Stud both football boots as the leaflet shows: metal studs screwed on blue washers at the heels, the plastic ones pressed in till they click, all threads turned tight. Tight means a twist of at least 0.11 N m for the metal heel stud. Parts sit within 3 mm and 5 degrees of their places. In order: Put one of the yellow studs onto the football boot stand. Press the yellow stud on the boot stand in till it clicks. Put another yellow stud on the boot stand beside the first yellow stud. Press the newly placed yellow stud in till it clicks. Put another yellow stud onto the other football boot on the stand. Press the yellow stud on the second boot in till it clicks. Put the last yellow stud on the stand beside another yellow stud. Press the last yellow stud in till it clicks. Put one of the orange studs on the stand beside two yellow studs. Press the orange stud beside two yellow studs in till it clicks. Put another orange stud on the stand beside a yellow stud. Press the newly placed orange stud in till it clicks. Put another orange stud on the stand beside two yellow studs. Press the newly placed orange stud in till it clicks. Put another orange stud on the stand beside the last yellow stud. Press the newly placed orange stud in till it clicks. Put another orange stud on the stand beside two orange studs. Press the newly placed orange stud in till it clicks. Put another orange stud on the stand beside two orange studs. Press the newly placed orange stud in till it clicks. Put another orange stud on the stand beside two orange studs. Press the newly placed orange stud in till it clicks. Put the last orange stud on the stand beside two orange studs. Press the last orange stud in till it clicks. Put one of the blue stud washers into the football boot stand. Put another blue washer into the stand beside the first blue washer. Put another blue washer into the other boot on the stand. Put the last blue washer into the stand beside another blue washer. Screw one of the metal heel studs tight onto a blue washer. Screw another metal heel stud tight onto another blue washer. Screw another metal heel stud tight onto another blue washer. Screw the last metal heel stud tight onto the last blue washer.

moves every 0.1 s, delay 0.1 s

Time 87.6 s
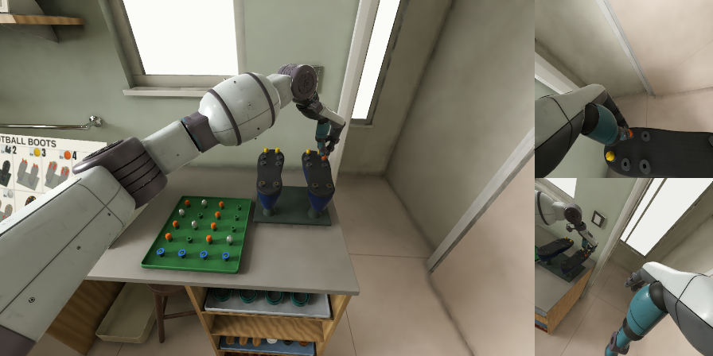C535 R612510303500600501504499600119t521486652i530630654m506630655e671537224 L548581404502600502410502457000t521447653i524432655m508446588e432556333 E503536

hold
L501506502t501496498i501505498
L501498502t501505500i500497499m500500502
L500492502t501515500i499489499m500500504
L497485500t500517500i498486500m500500504
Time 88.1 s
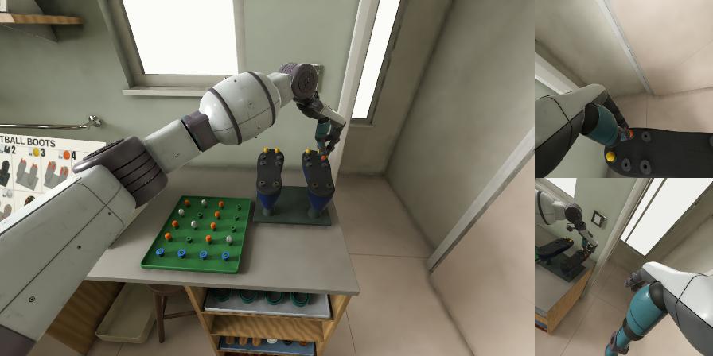C536 R612510303500600501504499600119t521486652i530630654m506630655e671537224 L548581404502600501410502457000t521449653i525432655m508446589e432555333 E503536

L486482496t500514500
L473484492
L458491490e460500493
L449496488e451503489
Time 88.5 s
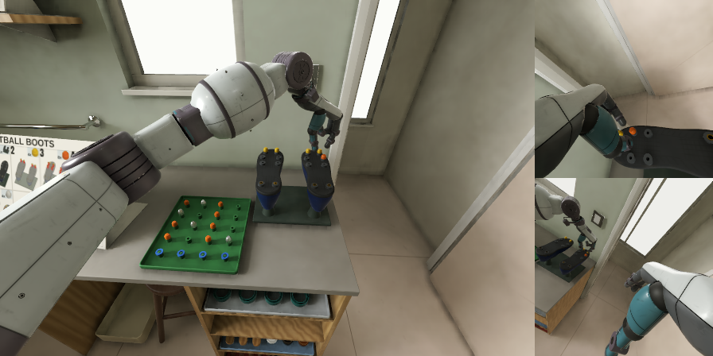C536 R612510303500600501504499600119t521486652i530630654m506630655e671537224 L542574402501600501410502457014t521466653i523418655m508446593e427553332 E503536

L444499488e448505486
L443499486e448506483
L443499486e451505482
L443499486e453505480
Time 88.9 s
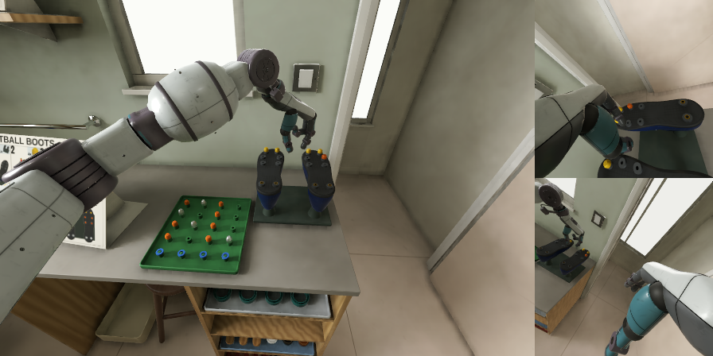C536 R612510303500600501504499600119t521486652i530630654m506630655e671537223 L520573397502600502410502457015t522467653i523418655m508446593e406555326 E503536

L444499486e455505478
L443499486e456503476
L443500486e456501474
L443502487
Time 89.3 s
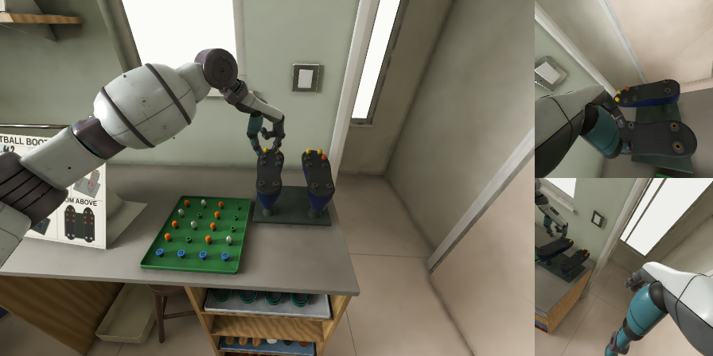C536 R612510303500600501504499600119t521486652i530630654m506630655e671537223 L497573391502600502410502457015t522467653i523418655m508446593e387557317 E503536

L447510487
L451522488
L460537491
L469547493e476517474
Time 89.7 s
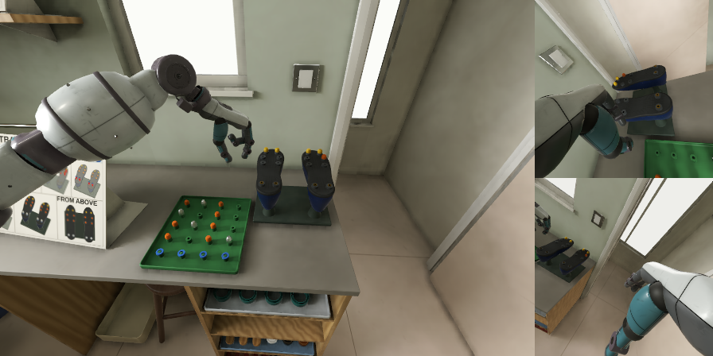C536 R612510303500600501504499600119t521486652i530630654m506630655e671537224 L477575386502600502410502457015t522467653i523418655m508446593e370560305 E503536

L476552494e481517477
L480550495e484516479
L484544496
L489536497
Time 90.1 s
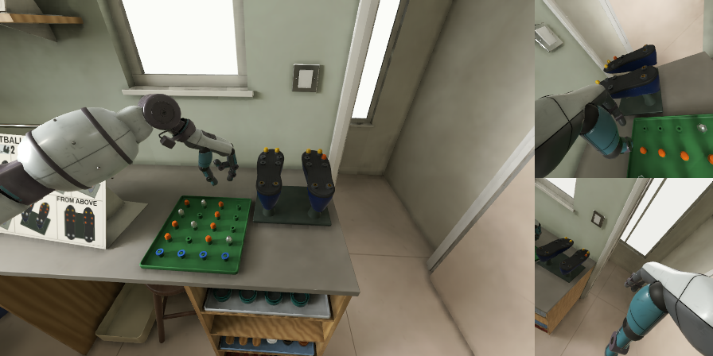C536 R612510303500600501504499600119t521486652i530630654m506630655e671537223 L464597383502600501410502457015t522467653i523418655m508446593e362567295 E503536

L494527499
L497521500
L499514500
L500509500
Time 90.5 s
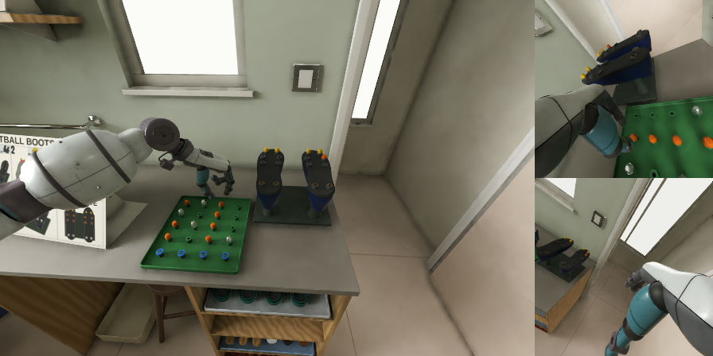C536 R612510303500600501504499600119t521486652i530630654m506630655e671537224 L460609382502600501410502457015t522467653i523418655m508446593e360572291 E503536

L501504500
hold
hold
hold
